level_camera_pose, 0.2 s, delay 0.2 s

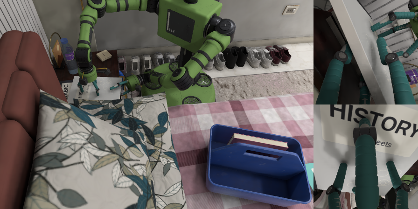R -295 940 798, 0 100 0, -73 0 68, 85. L -190 958 802, -85 0 -53, 0 -100 0, 40. Camera 1016, 4 80 60, 100 -5 0
R426735450500600500427500568085 L453740451415500447500400500040

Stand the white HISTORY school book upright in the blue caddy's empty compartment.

R426731450499600499427500568085 L452740451415500447500400500000
